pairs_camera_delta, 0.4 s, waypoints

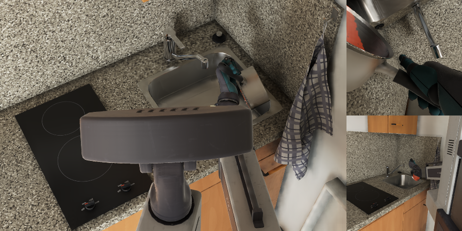R 220 -173 1623, 65 -75 7, -64 -51 57, 0, tips 64 97 79, 21 35 73, 5 31 67, -11 28 62, -27 34 64. Camera 1541, -3 -61 -79

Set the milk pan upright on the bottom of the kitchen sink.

position x=+0 y=+0 z=-1 rotation rx=+0.0 ry=+0.1 rz=-0.1 thumb thumb_x=+0 thumb_y=-2 thumb_z=+2 index index_x=+0 index_y=-1 index_z=-5 middle middle_x=+0 middle_y=+2 middle_z=-5 ring ring_x=+0 ring_y=+1 ring_z=-4 little little_x=+0 little_y=+1 little_z=-1
